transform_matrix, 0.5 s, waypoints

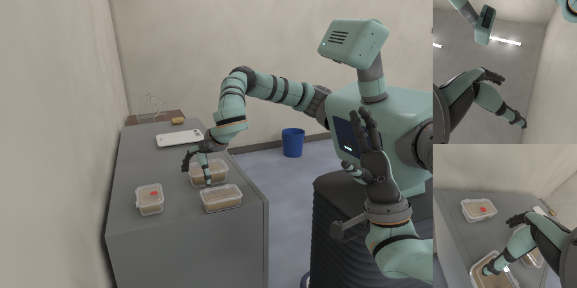R 632 -52 94, 19 5 -98, 42 -91 4, 81, tips 13 -15 101, 18 93 102, 3 94 103. L 438 287 288, 64 3 77, 61 58 -53, 81, tips 13 10 103, 18 -89 104, 3 -90 105. Camera 736 611 443, -23 -90 -36, -96 27 -6
right matrix: 0.887 0.422 0.187 0.632 0.421 -0.906 0.047 -0.052 0.189 0.037 -0.981 0.094; gripper: 0.081; thumb: 0.013 -0.015 0.101; index: 0.018 0.093 0.102; middle: 0.003 0.094 0.103
left matrix: 0.464 0.612 0.640 0.438 -0.812 0.583 0.031 0.287 -0.354 -0.534 0.768 0.288; gripper: 0.081; thumb: 0.013 0.010 0.103; index: 0.018 -0.089 0.104; middle: 0.003 -0.090 0.105

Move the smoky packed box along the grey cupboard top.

right matrix: 0.971 0.019 0.238 0.575 0.018 -1.000 0.004 -0.031 0.238 0.000 -0.971 0.080; index: 0.018 0.092 0.103; middle: 0.003 0.093 0.104
left matrix: 0.464 0.610 0.642 0.438 -0.810 0.586 0.028 0.287 -0.359 -0.533 0.766 0.287
